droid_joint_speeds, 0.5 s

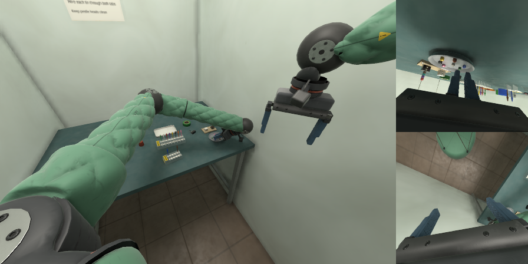R joints 141 31 -121 126 -53 68 -104, 541 -41 1151, 0 0 -100, 0 100 0, 110. L joints 88 31 -108 91 61 -114 147, 832 256 835, 4 77 -64, -100 5 0, 12. Torso joints 616. Camera 142 40 1391, 72 36 -59, 45 -89 0

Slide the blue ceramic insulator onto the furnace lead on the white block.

[0.00, 0.00, 0.00, 0.00, 0.00, 0.00, 0.00, 0.00, 0.03, -0.02, -0.09, -0.02, 0.05, 0.06, 0.03, 0.89, 0.000]
